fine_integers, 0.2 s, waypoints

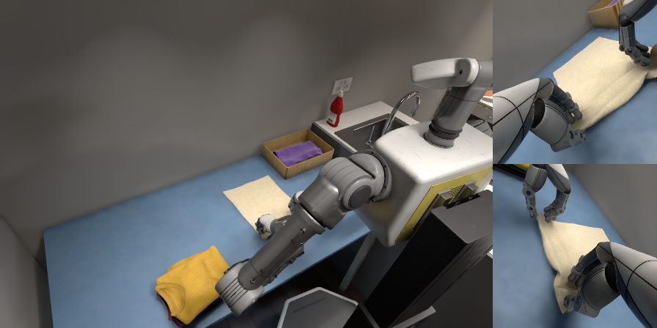R 394 64 34, -1 -1 -100, 59 81 -2, 23, tips 15 31 134, 25 70 135, 6 70 135, -11 71 131. L 344 251 36, 6 0 -100, -99 -12 -6, 18, tips 16 -33 134, 25 -68 135, 6 -68 135, -11 -69 131. Base. Camera -293 676 1081, 68 -32 -66, -38 -92 5
39395,6402,3426,-9661,-29819,244,2335,1529,3068,13413,2483,7036,13531,634,7010,13495,-1122,7113,13136,34385,25139,3565,-23169,20563,-639,1839,1573,-3337,13413,2477,-6759,13517,637,-6835,13516,-1146,-6869,13144,0,0,0

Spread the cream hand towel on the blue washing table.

39445,6399,5683,-11760,-28761,1056,3025,1504,2814,13412,2479,7318,13534,635,7338,13497,-1124,7352,13137,34449,25078,5845,-23733,21053,467,2620,1534,-3001,13411,2474,-7118,13522,639,-7148,13516,-1148,-7176,13145,-8,-31,-8
